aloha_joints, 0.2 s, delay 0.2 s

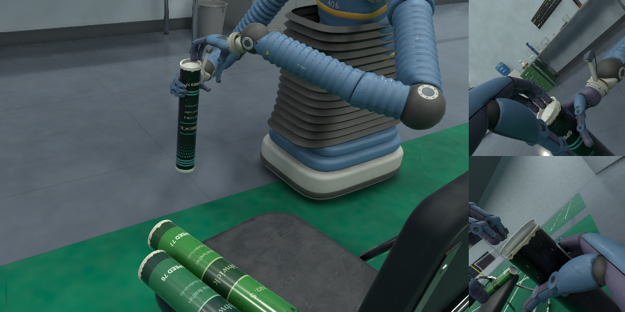R joints 36 35 -38 116 16 -8 106, 691 -10 499, 17 98 1, 98 -17 4, 65, tips 10 4 144, 22 84 142, 7 82 143, -10 87 137. L joints 77 49 -62 123 77 -36 -9, 663 17 573, 15 -44 -88, -27 84 -47, 88, tips 14 12 141, 23 -92 142, 6 -91 142, -10 -92 138. Torso joints 51. Camera 1385 1251 1080, -49 -71 -50, -84 53 7
[1.346, 0.853, -1.081, 2.155, 1.337, -0.635, -0.165, 0.76, 0.014, 0.012, 0.141, 0.023, -0.092, 0.142, 0.006, -0.091, 0.142, -0.010, -0.092, 0.138, 0.628, 0.613, -0.662, 2.026, 0.282, -0.142, 1.859, 0.56, 0.010, 0.004, 0.144, 0.022, 0.084, 0.142, 0.007, 0.082, 0.143, -0.010, 0.087, 0.137, 0.051]

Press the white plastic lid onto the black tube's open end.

[1.421, 0.777, -1.105, 2.091, 1.360, -0.725, -0.100, 0.75, 0.015, 0.009, 0.142, 0.023, -0.092, 0.142, 0.006, -0.092, 0.142, -0.010, -0.093, 0.138, 0.628, 0.613, -0.663, 2.025, 0.282, -0.142, 1.858, 0.43, 0.012, 0.023, 0.147, 0.022, 0.067, 0.140, 0.006, 0.076, 0.141, -0.010, 0.082, 0.136, 0.052]
